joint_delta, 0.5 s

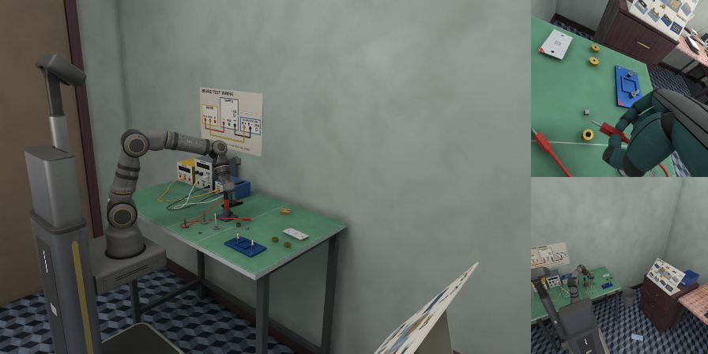R joints 26 7 4 99 -33 74 113, 398 -238 98, 21 1 -98, -53 -84 -12, 0, tips 15 30 90, 16 47 91, 6 38 53. Torso joints 368. Base. Camera -568 -1264 649, 71 63 -30, 67 -74 2

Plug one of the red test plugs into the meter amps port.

R493235529663495503513499t501512494i503488492m500500500 B500500500
